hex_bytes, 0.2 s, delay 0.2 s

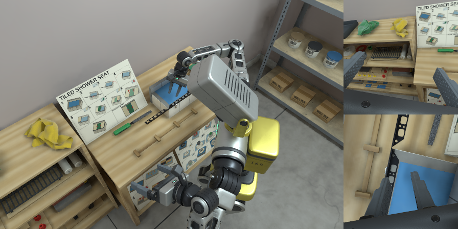R 13 1030 909, -24 95 -21, -91 -15 39, 33. L -72 766 322, -78 37 50, 62 41 67, 110. Base. Camera 1196, 0 80 60, 100 0 0

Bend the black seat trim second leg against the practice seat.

90B81B82C7EB8C299FAAC800800800800800800000800800800
